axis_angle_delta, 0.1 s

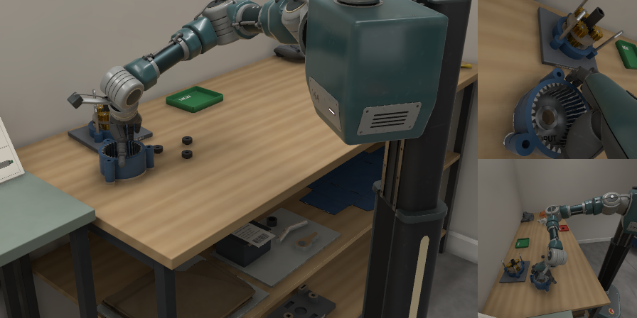R 434 -424 51, 0 8 -100, -6 -100 -8, 96, tips 15 -33 110, 21 126 110, 4 127 112, -13 127 108, -29 121 88. Base. Camera 514 959 731, -23 -86 -45, -97 26 1

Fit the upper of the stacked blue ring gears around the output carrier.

position: 0.0 0.0 -0.3; rotation: -0.67 -0.65 -0.37 0.1; thumb: 0.0 0.0 -0.1; index: 0.0 0.0 0.0; middle: 0.0 0.0 0.0; ring: 0.0 0.0 0.0; little: 0.0 0.1 -0.1
base: 0.0 0.0 0.0
